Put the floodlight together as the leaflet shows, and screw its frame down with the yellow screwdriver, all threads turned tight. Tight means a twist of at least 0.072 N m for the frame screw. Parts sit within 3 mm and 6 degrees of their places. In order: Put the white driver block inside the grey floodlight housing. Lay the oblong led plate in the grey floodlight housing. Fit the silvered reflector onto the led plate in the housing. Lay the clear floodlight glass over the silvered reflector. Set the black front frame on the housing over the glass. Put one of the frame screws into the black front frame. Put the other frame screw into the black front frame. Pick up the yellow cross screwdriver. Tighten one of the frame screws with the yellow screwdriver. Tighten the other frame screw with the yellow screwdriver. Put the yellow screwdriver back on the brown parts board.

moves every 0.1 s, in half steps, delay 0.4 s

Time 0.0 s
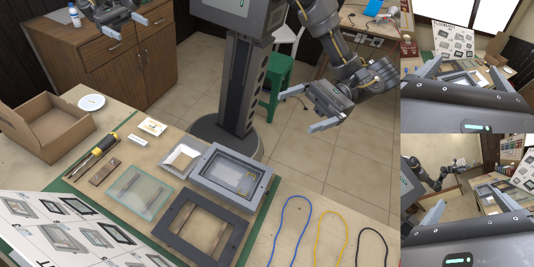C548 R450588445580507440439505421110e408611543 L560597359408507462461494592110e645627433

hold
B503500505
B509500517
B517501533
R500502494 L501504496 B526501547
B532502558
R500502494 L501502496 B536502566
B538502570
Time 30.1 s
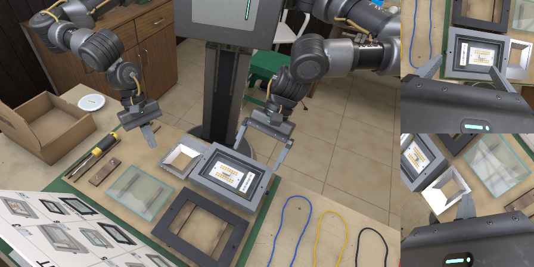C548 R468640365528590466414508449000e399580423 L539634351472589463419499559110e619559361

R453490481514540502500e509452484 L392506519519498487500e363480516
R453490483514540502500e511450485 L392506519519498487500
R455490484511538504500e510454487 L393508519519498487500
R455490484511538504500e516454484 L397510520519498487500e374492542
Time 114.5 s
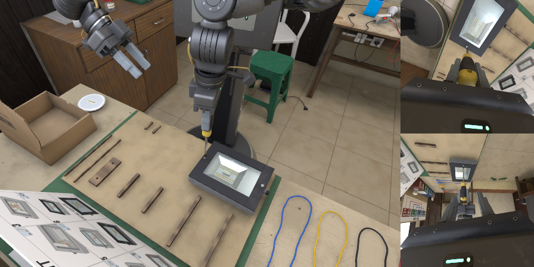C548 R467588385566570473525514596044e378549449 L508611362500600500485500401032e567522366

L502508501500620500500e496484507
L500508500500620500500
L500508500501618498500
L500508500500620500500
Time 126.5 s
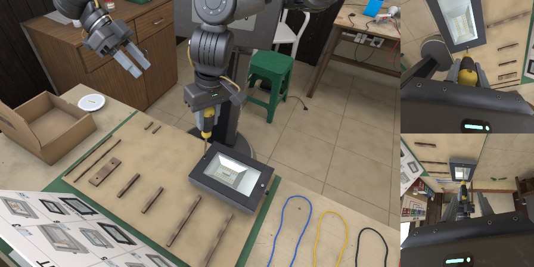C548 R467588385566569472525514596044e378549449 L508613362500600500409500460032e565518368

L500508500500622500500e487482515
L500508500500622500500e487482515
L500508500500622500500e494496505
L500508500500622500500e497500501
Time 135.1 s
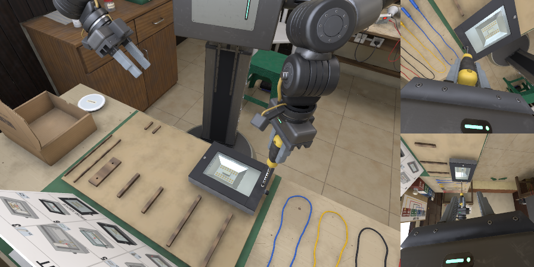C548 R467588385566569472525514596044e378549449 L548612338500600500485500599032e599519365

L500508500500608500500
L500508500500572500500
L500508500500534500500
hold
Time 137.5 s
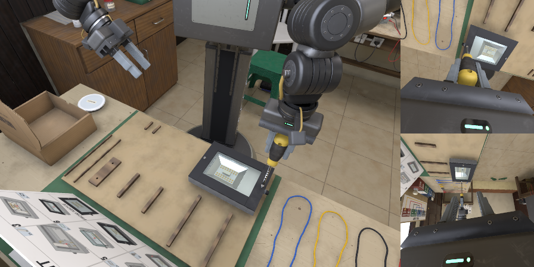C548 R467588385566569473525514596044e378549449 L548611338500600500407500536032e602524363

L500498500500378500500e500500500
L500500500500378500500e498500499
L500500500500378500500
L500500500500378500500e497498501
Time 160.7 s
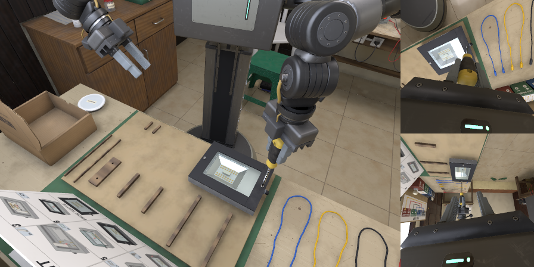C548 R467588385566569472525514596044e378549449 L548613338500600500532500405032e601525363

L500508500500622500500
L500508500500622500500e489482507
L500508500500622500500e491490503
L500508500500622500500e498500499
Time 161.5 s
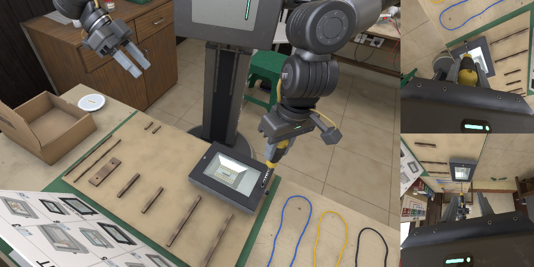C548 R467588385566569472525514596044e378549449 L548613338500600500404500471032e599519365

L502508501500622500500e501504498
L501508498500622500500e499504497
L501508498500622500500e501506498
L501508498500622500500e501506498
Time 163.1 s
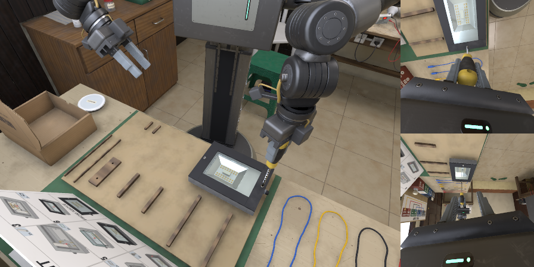C548 R467588385566569472525514596044e378549449 L548613338500600500583500555032e599519365

L502504501501492503500
L502498501501482503500
L502490501500484500500
L500482500500492500500
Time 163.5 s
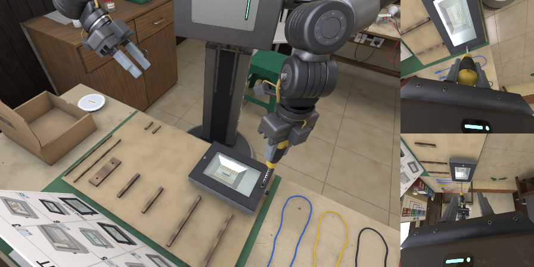C548 R467588385566569472525514596044e378549449 L548613338501600500590500543032e598518365

hold
hold
hold
hold
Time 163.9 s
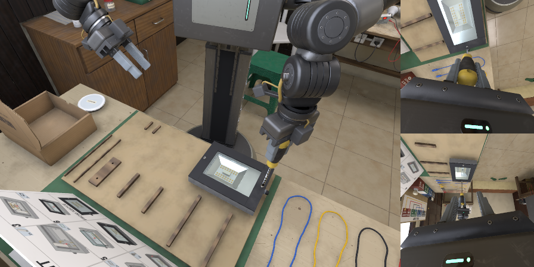C548 R467588384566570473525514596044e378549449 L549612338500600500586500551032e599518365

hold
R514500494502498501500 L499482502
R532500485504494499500 L496464505500498500500
R559500472509490499500 L484452516502488501500
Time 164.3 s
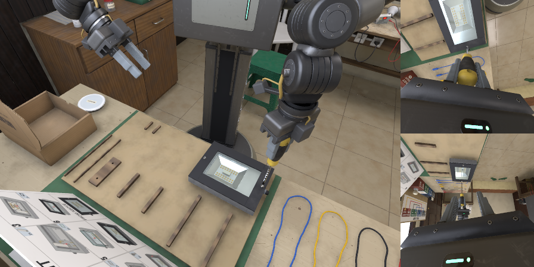C548 R467588385566569473525514596044e378549449 L549611338500600500586500551032e599517365

R578500464513486498500 L470454528505478504500
R588498460515484498500e570480402 L456466541508468507500
R583498461515484500500 L452482546510464507500
R566498470511488499500 L449490549510462509500
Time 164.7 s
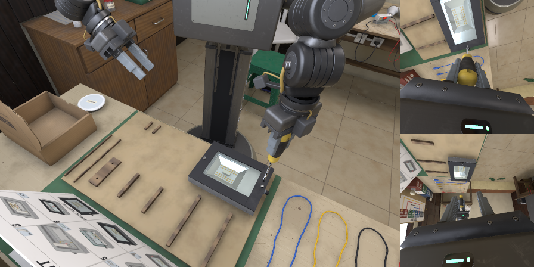C548 R471588383567570476522512597044e380549445 L548607338500600500585500552032e600516366

R546500481506492500500 L447492548510464514500
R521500492503496499500 L447492548512466516500
L448492547513468519500
R500500500500500500500 L451492543512468521500
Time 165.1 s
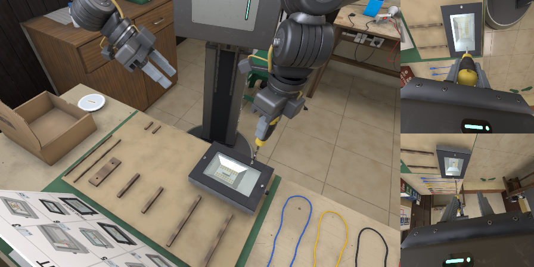C548 R487588375569571490512502599044e392546428 L539601346495600505572500569032e598513367

L454492540514470523500
L456492539513472525500e533526494
L458492535513472527500
L456492534510474528500
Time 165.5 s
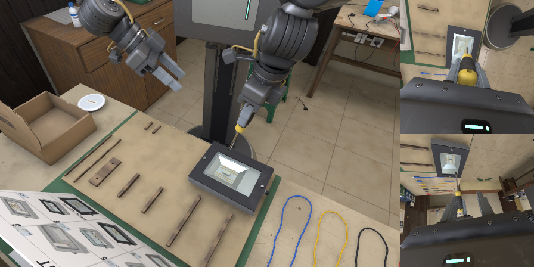C548 R491588374570571493509500600044e398546422 L529599355483598510554501584032e600516366

L456490532509474530500
L458490533509474530500
L461490532509474530500
L464490529509478530500
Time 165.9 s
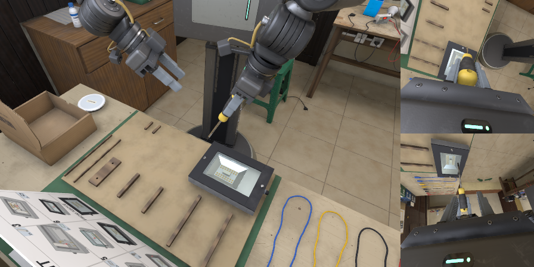C548 R491588373570571493509500600044e398545422 L520598363464593512536502593032e605522365

L467490525508480528500
L476492518506486521500
L483494514504490514500
hold
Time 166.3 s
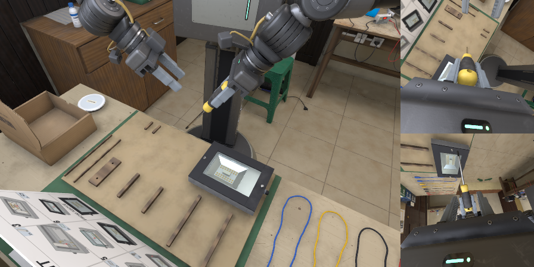C548 R491588373570571493509500600044e398545422 L512596369445583509519502598032e612529363

L497498503
hold
hold
hold
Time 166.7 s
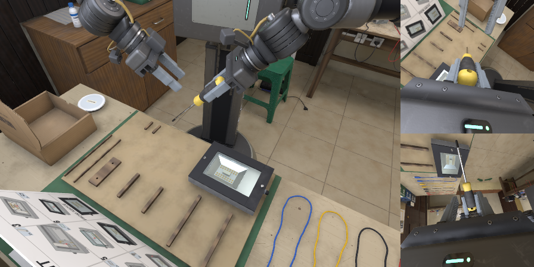C548 R491588373570571493509500600044e398545422 L507595372434575506509500600032e615535362

R508506500
R519516500
R532530499
R539540497
R543544497
R541542496
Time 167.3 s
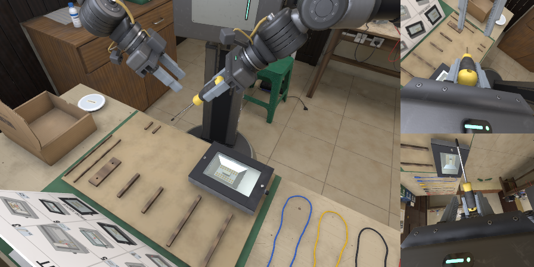C548 R492588373570571493509500600044e398546422 L507595372434574506509500600032e615535362

R532532497
R521522500
R511510499
hold
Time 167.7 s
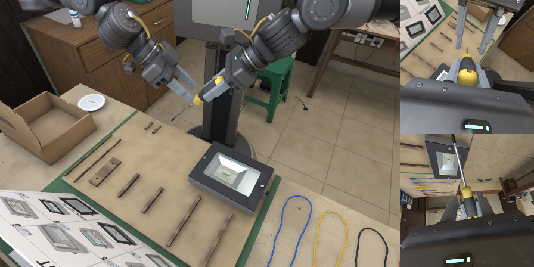C548 R500596373570571494509500600044e402550417 L507595372434574506509500600032e615535362

R500500500
hold
hold
R500500500500500500460
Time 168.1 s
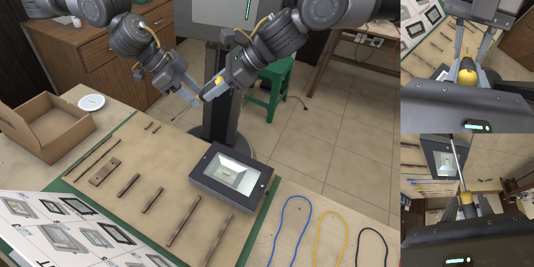C548 R504600372570571493509500600044e405553414 L507595372434574506509500600032e615535362

R500500500500500500460
R500500500500500500460
R499500502500500500460
R499498502500500500473
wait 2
R500500500
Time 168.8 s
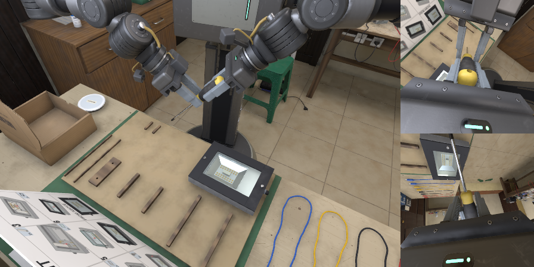C548 R504600372570571493509500600027e405554414 L507595372434574506509500600032e615535362

hold
L500500500
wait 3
L500500500500500500524
hold
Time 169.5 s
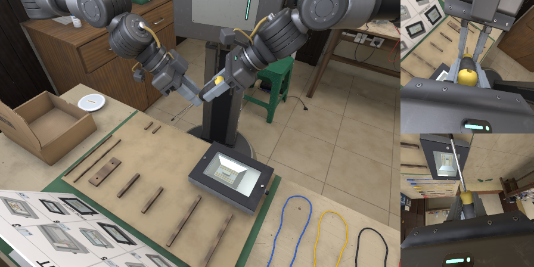C548 R504600372570571493509500600025e405554414 L507595372433574506509500600032e615535362

hold
hold
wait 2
L511488499
L523474499
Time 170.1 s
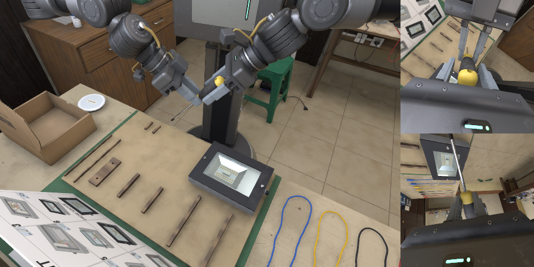C548 R504600372570571493509500600025e405554414 L507595372434574506509500600056e615535362

L541454496e547470523
L556442494500498500500
L574446490501488498500
R499500502500498500500 L586460487501478496500
R489506501499494502500 L589480484501468496500
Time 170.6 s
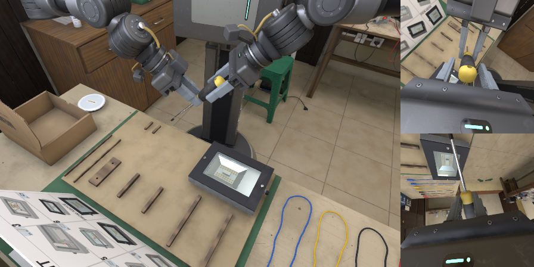C548 R504600372570571493509500600025e405554414 L510592372433574506509500600056e617534363

R475512500496490507500 L588494481501464496500
R451522502494484513500 L586500481502462494500e567496546
R434530504491476516500 L585500483502462494500
R421536505490472520500 L578500485502464494500
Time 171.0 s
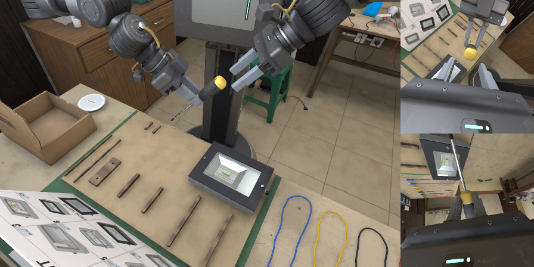C548 R503600373570571494508500600025e405554414 L525582370434575500499499600056e631529371

R415542505489470522500e492468512 L572502485501468496500
R415542505491468522500e498468508 L554500488501478496500
R413542502491468522500 L536500492501484498500
R411540502488468524500 L518500497
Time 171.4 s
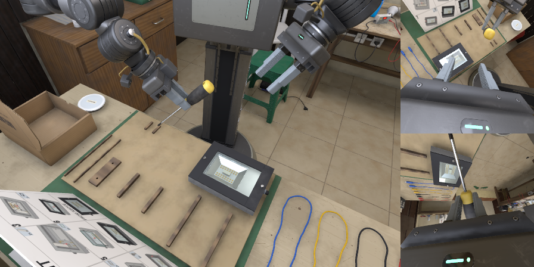C548 R493605373564577499495505600025e403552416 L542582366438577484474499596056e645529380

R409542503488468524500
R411542504488468524500 L500500500
R413540502488470524500
R413540502488468524500
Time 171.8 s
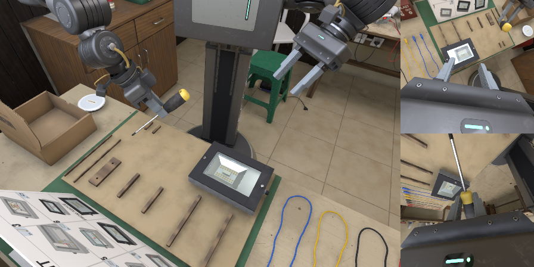C548 R477613373552585506473510596025e401547418 L552582364442578476460498591056e653530386

R411540502488468524500
R411540502489468522500e501486503
R412538500489470522500
R412540500488468524500
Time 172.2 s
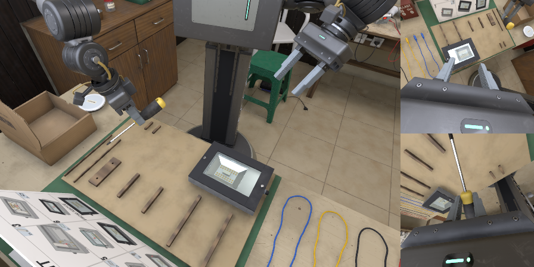C548 R459621374536593508452512587025e401543419 L552582364442578476459498591056e653531387

R412542500488468524500
R412546500488468524500
R415552498489470522500
R433570500490476518500
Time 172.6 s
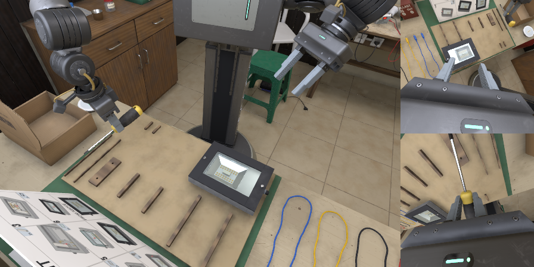C548 R442630374521598507432509573025e400541420 L552582364443578476459499591056e653530387

R454584500494484513500
R477584501
R492572500
R500552500e507526490
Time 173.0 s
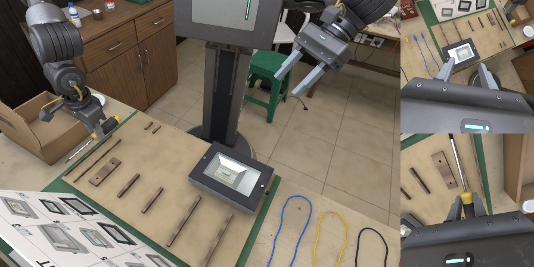C548 R425639373505600502417503556025e398543422 L552582364442578476459498591056e653530387

R502532501e506518494
R502514501e501508498
R501506503500498500500
hold
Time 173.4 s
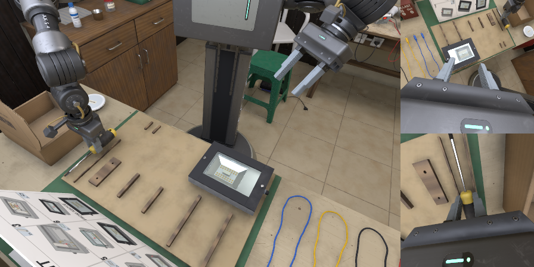C548 R420655373501600501415500552025e398552421 L552582364443578476459498591056e653530387

hold
hold
R500500500500500500519
hold
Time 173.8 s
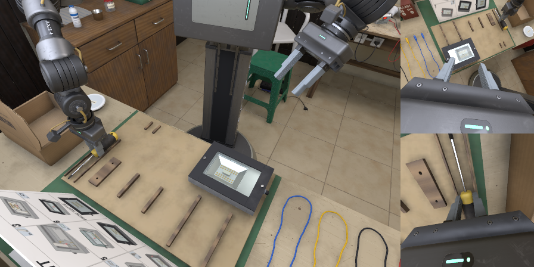C548 R421658373501600500414500552025e399554420 L552582364442578476459499591056e653530387

hold
hold
hold
hold
R500484500
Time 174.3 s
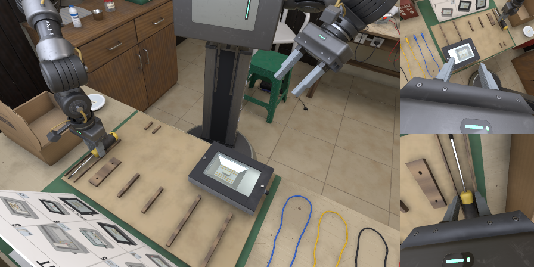C548 R421658373500600500414500552043e399554420 L552582364442578476459498591056e653530387

R500466500
R499436502498500499500
R502418507496496501500
R505414518489488503500
